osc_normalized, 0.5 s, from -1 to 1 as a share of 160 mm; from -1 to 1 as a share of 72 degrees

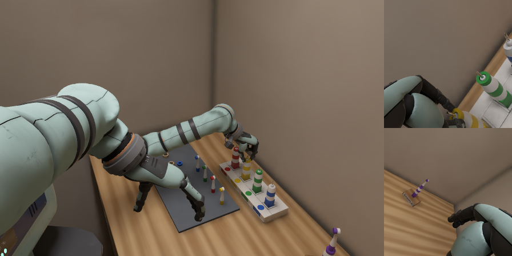R 341 33 1205, 0 0 -100, 100 0 0, 81, tips 13 -10 103, 18 89 104, 3 90 105. L 518 541 921, 3 2 -100, -93 -36 -3, 8, tips 15 -24 104, 14 -51 106, 5 -38 52. Base. Camera 423 -310 1586, -10 84 -54, 99 10 -2

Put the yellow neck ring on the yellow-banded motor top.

[0.000, 0.000, 0.000, 0.000, 0.000, 0.000, -1.00, 0.000, 0.000, 0.000, 0.000, 0.000, 0.000, 0.000, 0.000, 0.000, 0.002, -0.001, 0.009, 0.000, 0.000, 0.000, 0.72, -0.009, 0.095, 0.020, -0.008, -0.094, 0.029, 0.000, 0.000, 0.000, 0.000, 0.000, 0.000]
